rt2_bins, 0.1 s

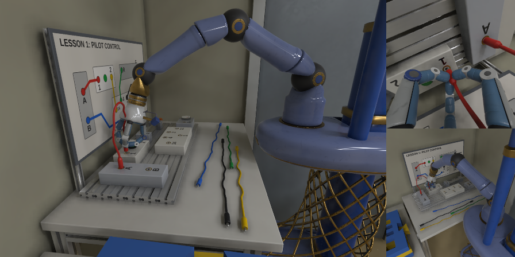R 688 206 85, 25 25 -94, 72 60 35, 9, tips 0 -11 131, 12 4 132, -13 5 132. Base. Camera 375 848 378, 12 -94 -32, -99 -12 -1

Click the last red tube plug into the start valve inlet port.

0 128 128 128 128 128 128 255 128 128 128 128 128 128 128 128 128 128 128 128
